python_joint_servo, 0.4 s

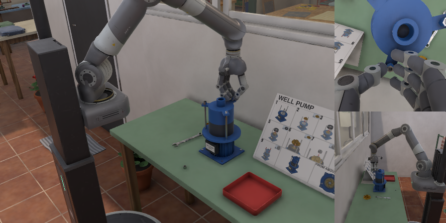R joints 43 34 26 96 -35 63 -137, 585 -223 265, 0 0 -100, -36 93 0, 10, tips 0 -17 176, 30 10 177, 0 16 179, -30 11 177. Torso joints 839. Camera -330 -1245 891, 44 78 -45, 85 -53 -8
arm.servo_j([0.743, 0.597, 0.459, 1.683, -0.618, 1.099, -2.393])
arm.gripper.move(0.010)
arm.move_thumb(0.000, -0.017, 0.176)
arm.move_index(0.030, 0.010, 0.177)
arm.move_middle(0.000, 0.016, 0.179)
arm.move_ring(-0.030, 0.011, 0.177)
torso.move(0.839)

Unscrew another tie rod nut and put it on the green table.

arm.servo_j([0.680, 0.575, 0.372, 1.677, -0.549, 1.102, -2.020])
arm.gripper.move(0.018)
arm.move_thumb(0.000, -0.021, 0.176)
arm.move_index(0.030, 0.015, 0.177)
arm.move_middle(0.000, 0.020, 0.179)
arm.move_ring(-0.030, 0.016, 0.177)
